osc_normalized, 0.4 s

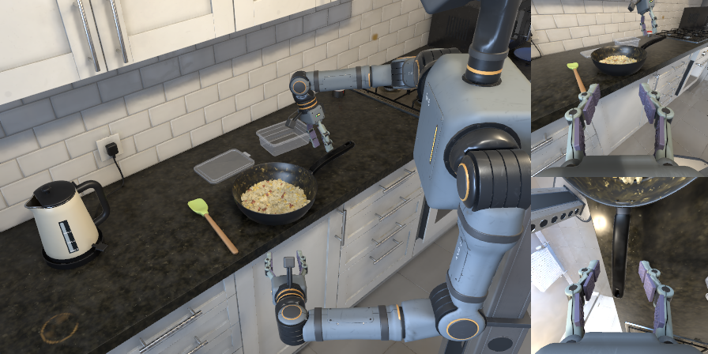R 333 -511 147, -32 8 -94, 58 -77 -27, 62. L 429 16 139, 14 -98 -16, -99 -14 0, 62. Camera 367 845 999, 10 -80 -59, -100 -9 -4

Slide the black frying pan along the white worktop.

[0.085, 0.089, 0.002, -0.018, -0.004, -0.003, -0.18, 0.000, 0.000, 0.000, 0.000, 0.000, 0.000, -0.18]
